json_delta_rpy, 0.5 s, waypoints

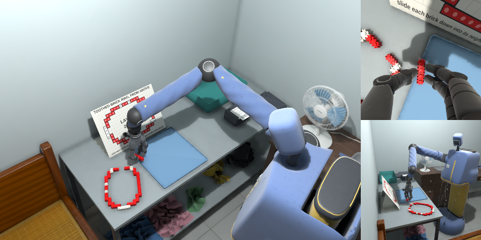R 840 35 833, 0 -5 -100, 7 -100 5, 15, tips 0 -19 177, 15 19 178, -15 19 178. Base. Camera -61 921 2320, 41 -59 -69, -80 -60 3

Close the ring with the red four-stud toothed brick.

{"arm": {"position": {"x": 43.2, "y": 89.2, "z": -4.3}, "rotation": {"roll": -0.3, "pitch": -0.9, "yaw": 39.3}, "grip": 0.00, "thumb": {"thumb_x": 0.0, "thumb_y": 4.1, "thumb_z": -1.4}, "index": {"index_x": 0.0, "index_y": -2.9, "index_z": -0.8}, "middle": {"middle_x": 0.0, "middle_y": -2.9, "middle_z": -0.8}}, "base": {"forward": 0.0, "left": -0.1, "turn_left": 0.0}}
